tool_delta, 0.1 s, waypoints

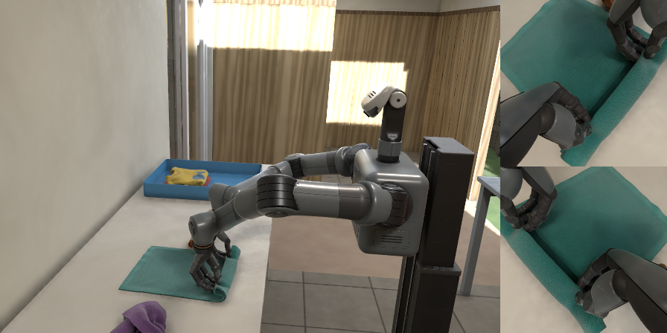R -60 769 1378, 57 81 -10, -82 56 -15, 1, tips 18 41 122, 25 59 124, 6 59 125, -13 54 121. L -83 770 1210, 58 81 -9, 73 -56 -39, 0, tips 18 -44 121, 25 -59 125, 6 -57 124, -13 -55 121. Base. Camera 1605, 1 30 95, 100 -3 0

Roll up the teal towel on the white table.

R498503498490498500511t499491502i500502500m500502499r499506500 L499497498509498500511t499512503i500498500m500497501r500495500 B500500500
